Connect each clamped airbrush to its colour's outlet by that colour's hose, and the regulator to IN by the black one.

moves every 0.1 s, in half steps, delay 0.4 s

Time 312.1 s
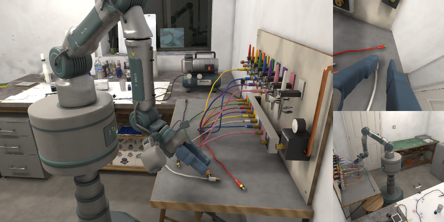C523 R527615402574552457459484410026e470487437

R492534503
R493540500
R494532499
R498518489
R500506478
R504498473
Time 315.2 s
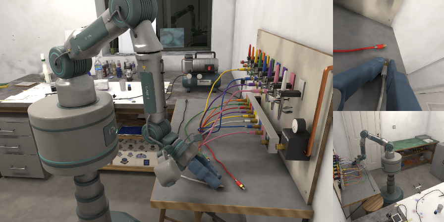C523 R536625397573552455459479411012e476497435

R499394510498496501500
R499370520498494501500
R505362530496492501500
R515366538496492501500
R529374551495490503500
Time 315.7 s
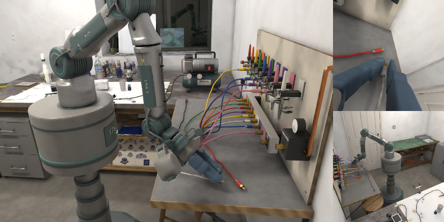C523 R536617397572552455460479411012e474493436

R536382562495490503500
R546392573494488502500
R555400576494486502500
R572418565494488502500
R584440548494490502500
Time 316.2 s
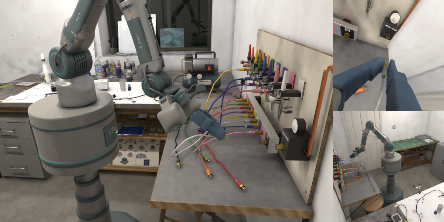C523 R540584406575552458467475409012e459466452

R582470523
R569490503499496498500
R551498493
R537498495
R519496500500500500500
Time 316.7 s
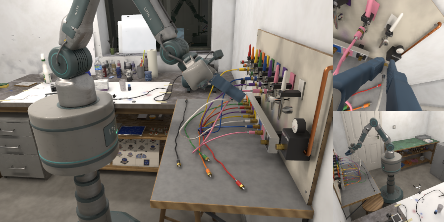C523 R556564421577551462475470408012e452456468

R506498501
hold
hold
hold
R501496502499494498500
